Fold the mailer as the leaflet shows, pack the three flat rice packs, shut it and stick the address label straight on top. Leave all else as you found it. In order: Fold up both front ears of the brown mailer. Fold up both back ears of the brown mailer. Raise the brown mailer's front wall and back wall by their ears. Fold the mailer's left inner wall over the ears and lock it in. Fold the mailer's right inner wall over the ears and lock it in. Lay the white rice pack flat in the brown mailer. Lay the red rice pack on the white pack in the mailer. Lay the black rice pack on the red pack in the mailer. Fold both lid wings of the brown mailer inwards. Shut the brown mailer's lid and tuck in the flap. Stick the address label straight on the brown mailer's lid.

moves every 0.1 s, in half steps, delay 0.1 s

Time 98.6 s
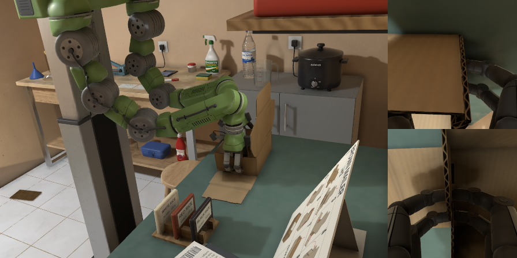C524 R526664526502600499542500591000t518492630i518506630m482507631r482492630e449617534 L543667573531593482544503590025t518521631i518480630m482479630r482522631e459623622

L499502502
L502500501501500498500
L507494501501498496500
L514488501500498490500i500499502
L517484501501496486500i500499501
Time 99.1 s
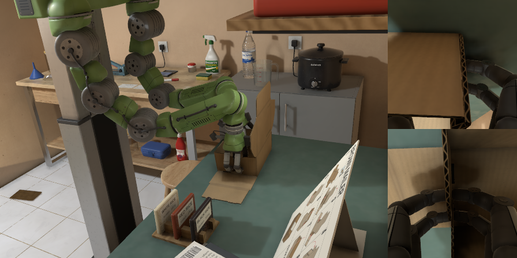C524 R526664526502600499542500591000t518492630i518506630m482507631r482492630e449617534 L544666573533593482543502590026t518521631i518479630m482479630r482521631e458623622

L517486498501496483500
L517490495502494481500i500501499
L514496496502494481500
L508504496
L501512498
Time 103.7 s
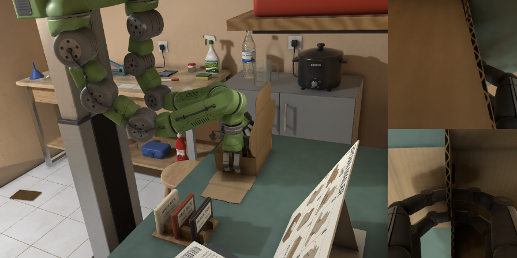C524 R525664526502600499542500591000t518492630i518506630m482507631r482492630e450617534 L551664571555581480539496592004t519511630i518490630m482490630r482511630e454625624

L500522503498500496500t500497498i500506497m500506497r500493497
R502504501500498503500 L500514503t500501500i500500501m500500501r500499500
L500508503500500497500t500501500i500499500m500499500r500501500
L500506503t500502500i500498500m500498500r500502500
Lt500502499i500498499m500498499r500502499
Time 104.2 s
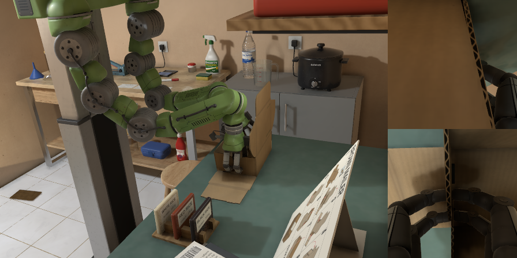C524 R525664526501600499542500591000t518492630i518506630m482507630r482492630e450617534 L551664571554582481539496592007t519512630i518489631m482489631r482512631e454625625

R500508500498498496500 Lt500505501i500494500m500494500r500505500
R500512500496498492500 Lt500504500i500494500m500494500
R499514502496500492500t500511492i499482487m499481487r499519487
R500518500495500491500 Li500498500m500498500
R500522500495498491500
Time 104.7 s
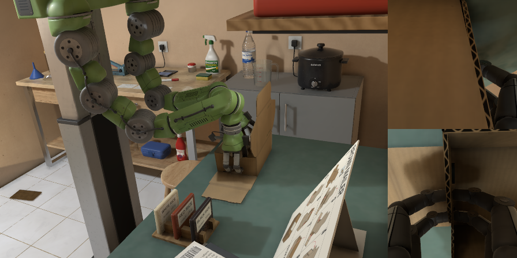C524 R526664526505600498542500591000t518492629i518506629m482507630r482492630e447618534 L551664571555582481539495592017t519517630i518484630m482484631r482516630e454625625

R500524500495498491500 Lt500500501m500501500
R497522500
hold
hold
Lt500495500i500505500m500505500r500495500
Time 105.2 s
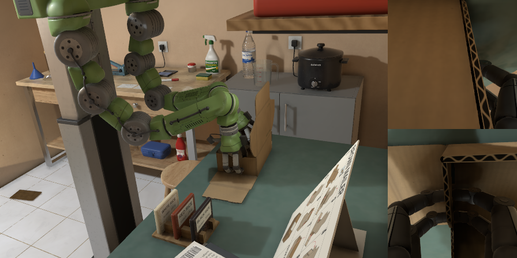C524 R526665526513599494542500591000t518492629i518506629m482507630r482492630e444621535 L551664572555582481539495592019t519517631i518482630m482483631r482517631e454625625

hold
Lt500495500i500505500m500505500r500495500
Lt500496500i500505500m500505500r500495500
Lt500502500i500505500m500505500r500498500
Lt500501500i500501500m500501500
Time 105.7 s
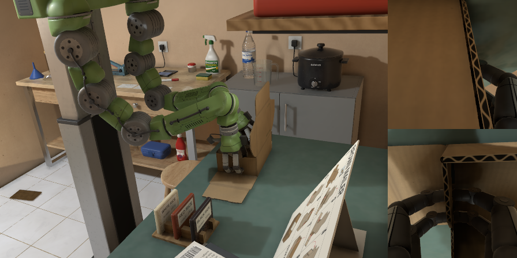C524 R526665526513599494542500591000t518492629i518506629m482507630r482492630e444621535 L551664572555582481539495592008t519512631i518488631m482488631r482512631e454625625

Lt500497497i500504497m500505496r500494496
Lt500493495i500509493m500510493r500489493
Lt500491494i500513491m500514491r500485491
Lm500513492
Lt500493496i500512493
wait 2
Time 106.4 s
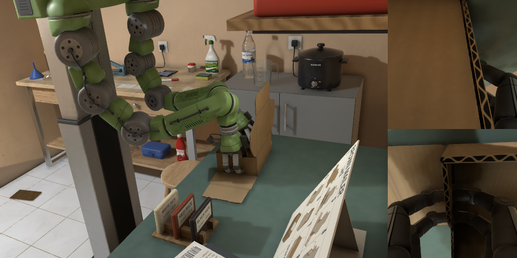C524 R526665526513599494542500591000t518492629i518506629m482507630r482492630e444621535 L551664571555582481539495592005t519511630i518490630m482490630r482511630e454625625

hold
L502512501
L502522501497502495500
L502532501
L502542501498500493500
L502546501496502492500
hold
